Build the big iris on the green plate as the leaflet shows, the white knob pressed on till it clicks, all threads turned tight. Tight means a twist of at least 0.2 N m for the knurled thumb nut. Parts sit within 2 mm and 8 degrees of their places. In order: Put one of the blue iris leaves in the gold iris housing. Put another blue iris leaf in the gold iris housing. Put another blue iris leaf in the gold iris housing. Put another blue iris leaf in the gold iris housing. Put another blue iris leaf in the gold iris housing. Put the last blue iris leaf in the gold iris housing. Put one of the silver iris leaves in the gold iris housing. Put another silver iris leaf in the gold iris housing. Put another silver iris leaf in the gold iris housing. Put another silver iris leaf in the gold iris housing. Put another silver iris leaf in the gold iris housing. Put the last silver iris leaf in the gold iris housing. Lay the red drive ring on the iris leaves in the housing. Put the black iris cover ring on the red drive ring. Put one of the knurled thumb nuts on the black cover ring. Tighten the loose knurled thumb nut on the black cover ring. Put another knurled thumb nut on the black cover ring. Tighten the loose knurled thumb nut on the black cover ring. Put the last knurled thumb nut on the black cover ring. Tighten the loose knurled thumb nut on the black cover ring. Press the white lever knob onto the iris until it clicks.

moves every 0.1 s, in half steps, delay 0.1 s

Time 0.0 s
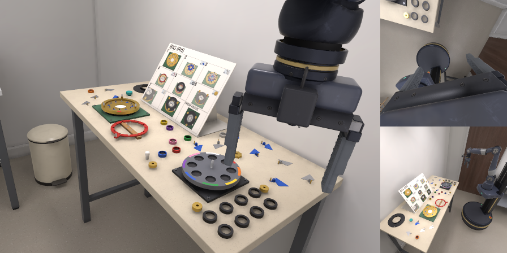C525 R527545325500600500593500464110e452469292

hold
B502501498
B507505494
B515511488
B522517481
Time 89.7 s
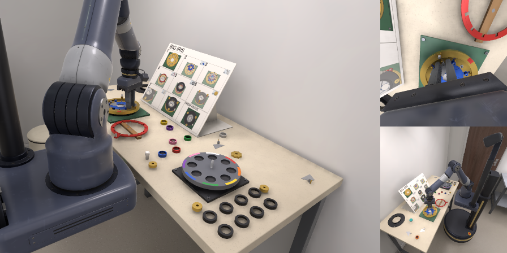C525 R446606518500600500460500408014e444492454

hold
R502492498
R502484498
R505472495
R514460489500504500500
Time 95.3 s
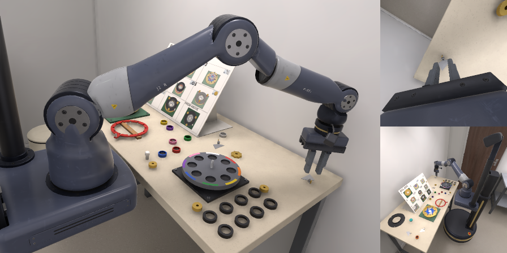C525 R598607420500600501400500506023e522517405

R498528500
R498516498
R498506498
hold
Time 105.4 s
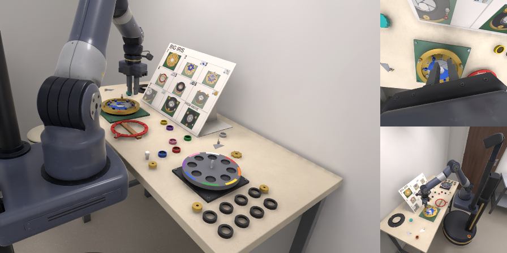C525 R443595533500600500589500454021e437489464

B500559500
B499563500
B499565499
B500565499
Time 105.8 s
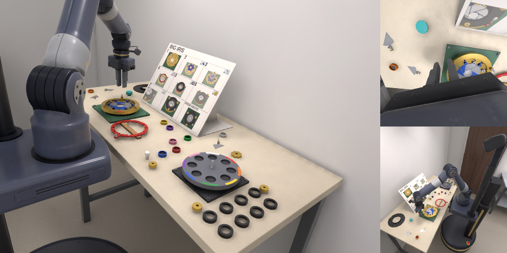C525 R426595555500600500589500454021e420489485

B500562500
B499559500
B499551499
B500544499
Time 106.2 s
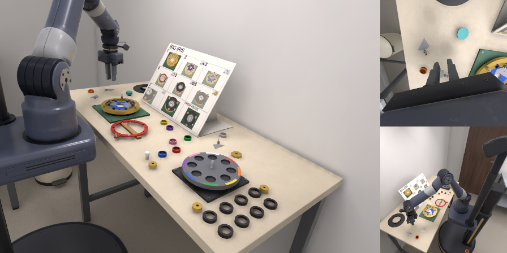C525 R411595576500600500589500454021e405489506

B500535500
B500525500
B500514500
hold
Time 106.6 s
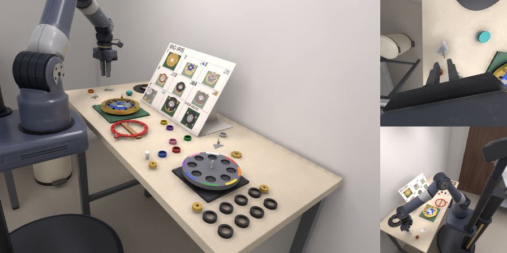C525 R404595585500600500589500454021e398489515

hold
hold
hold
R502502502
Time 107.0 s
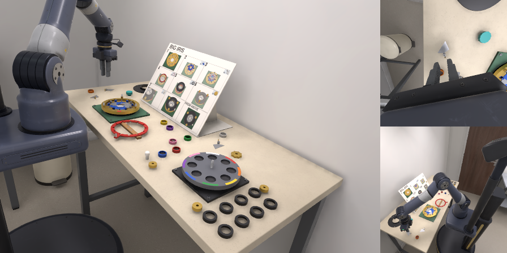C525 R404595585500600500589500454021e398489515

R507506503
R509514504
R507520505
R505524503
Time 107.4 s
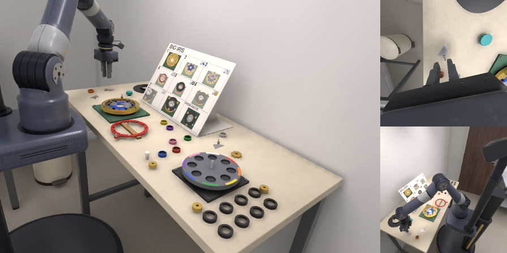C525 R405598586500600500589500454021e398491517

R504526499
R502520500
R500512498
R500506498
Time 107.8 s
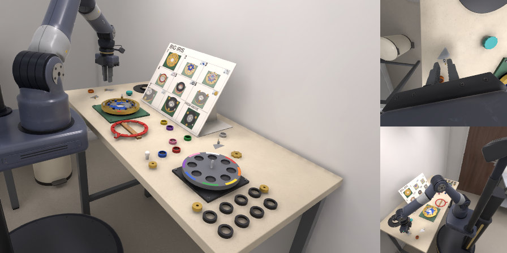C525 R406603587500600500589500454021e399493519

hold
hold
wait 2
R496512491500498500500
R493526485
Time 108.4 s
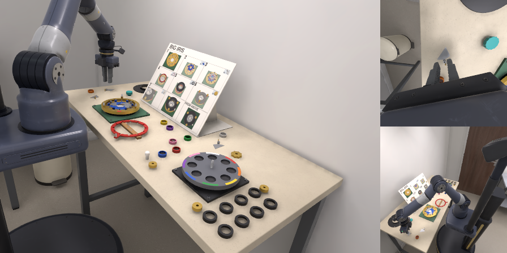C525 R406603587500600500589500454021e399493520

R495534487
R496534491
R499528494
R500516498
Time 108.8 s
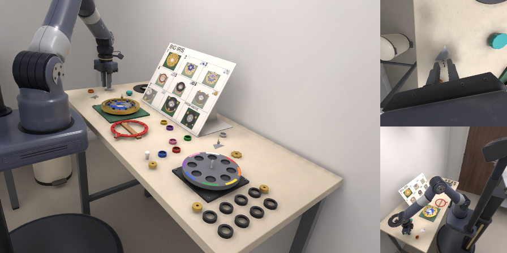C525 R405611584500600500589500455021e399496522

R500506498
hold
hold
R500498498500498500480
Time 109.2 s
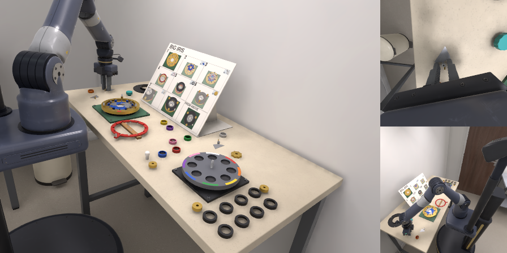C525 R405612584500600500589500455021e399496523

hold
hold
hold
hold
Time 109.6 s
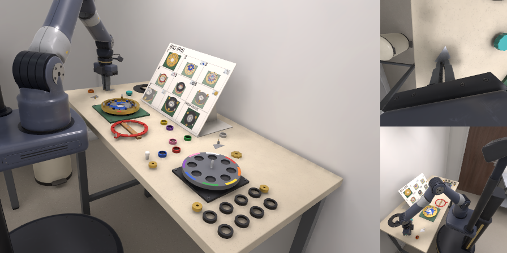C525 R404612584500600499590500456008e399496523

hold
R502486498
R502470498
R501450496502502500500
R503436487
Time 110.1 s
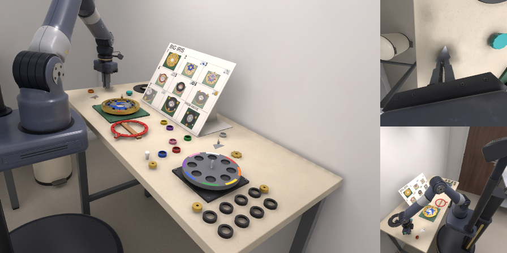C525 R405607584500600500589500455008e398493520

R509434467500506500500
R515446448498510500500
R525466423498514500500
R531482404500516500500
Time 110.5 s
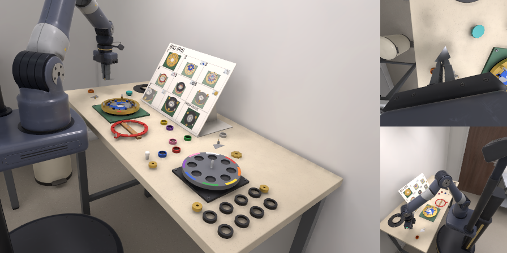C525 R408595573500600500586500449008e399484508

R531494397500518500500
R533498395498518500500
R534498391498518500500
R534498391500518498500
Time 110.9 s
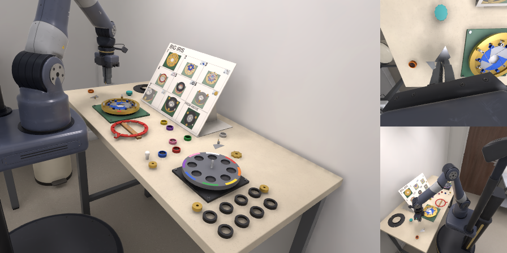C525 R416594550500600500578500438008e401475493

R534498392500520498500
R534500392498520500500
R531502397498518500500
R529504406500516498500
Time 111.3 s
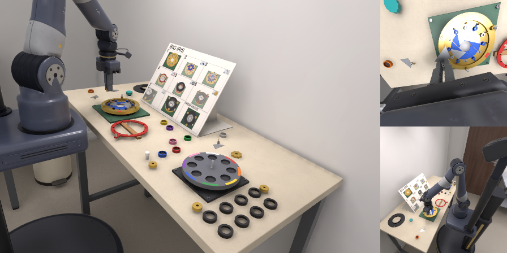C525 R423595527500600500568500427008e402470479

R523510426500512498500
R517514447498508500500
R510514471498506500500
R505512487
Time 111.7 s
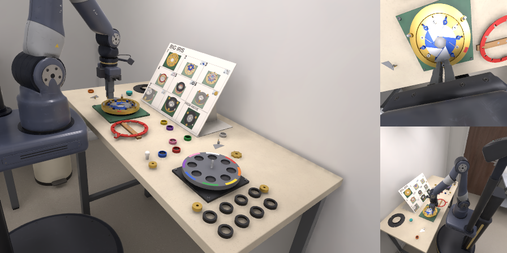C525 R427597515500600499563499422008e403469474

hold
R500502500
hold
hold
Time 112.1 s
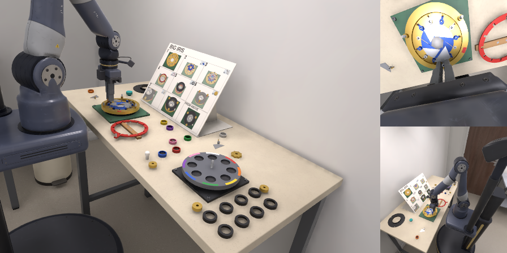C525 R427598515500600499562499422008e403470475

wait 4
R498504500502500500500
R497508503
R498516500502500500500
R500520500
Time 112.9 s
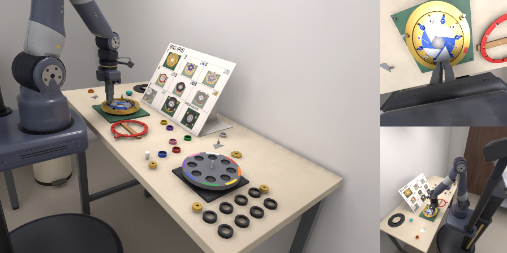C525 R427600515501600500563500422008e404470477

R500518498
R500512498
R500508500
R500508500
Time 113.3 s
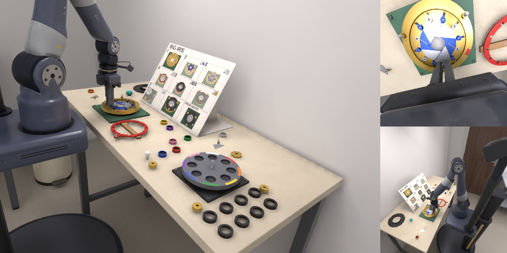C525 R427604515501600500562500422008e406471480

R500508498
R500508498
R502508500
hold
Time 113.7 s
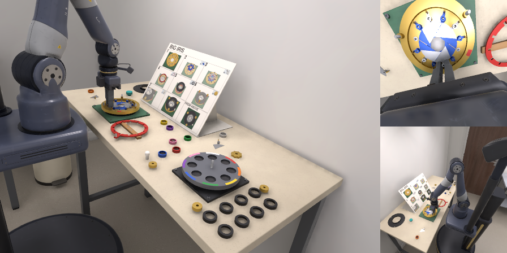C525 R427606515501600500563500422008e407472482

R500502500
hold
hold
R500502500500500502510
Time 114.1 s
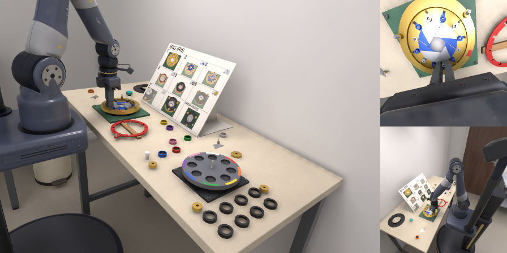C525 R427606515501600500562500422008e407472482

R500502500500500502506
hold
hold
R502498498
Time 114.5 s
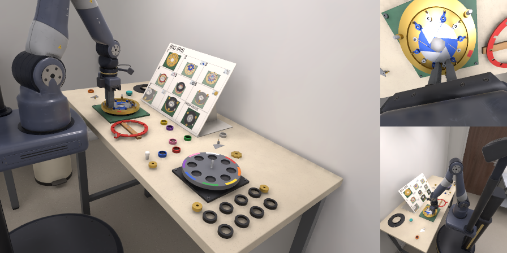C525 R427606515500600500562500422014e407472482

hold
hold
hold
R500494498
R500486498
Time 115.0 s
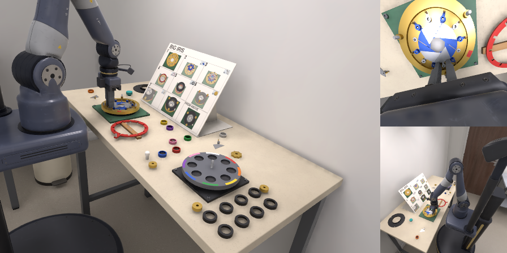C525 R427606515500600500562500422014e407472482

R505472497
R517460492500496500500
R539456481500490500500
R563462470500486500500
